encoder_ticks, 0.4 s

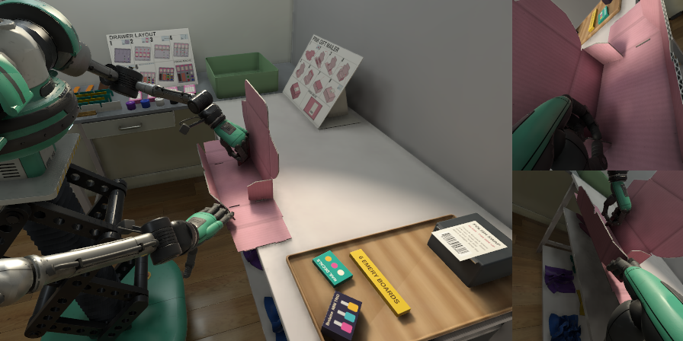R joints 51 86 -87 120 107 -14 -52, 355 -230 788, 11 15 -98, 56 81 18, 96, tips 15 -36 106, 21 130 107, 4 130 107, -12 130 105, -31 125 83. L joints 42 40 -57 102 42 -48 -6, 513 71 807, 23 7 -97, -57 82 -8, 0, tips 16 -36 105, 20 -50 107, 6 -46 61, -10 -44 55, -22 -42 50. Torso joints 269. Base. Camera 364 -720 1346, 20 78 -59, 96 -27 -3
2626,3022,1057,3409,3264,1892,1459,96,15,-36,106,21,130,107,4,130,107,-12,130,105,-31,125,83,2525,2499,1397,3204,2524,1498,1979,0,16,-36,105,20,-50,107,6,-46,61,-10,-44,55,-22,-42,50,269,0,0,2048

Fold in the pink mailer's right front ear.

2721,2886,1127,3282,3243,1621,1446,96,15,-36,106,21,129,107,4,130,108,-12,130,104,-31,125,83,2521,2493,1379,3169,2536,1521,1966,0,19,-55,95,22,-35,96,7,-45,63,-11,-42,56,-21,-41,51,268,0,0,2048
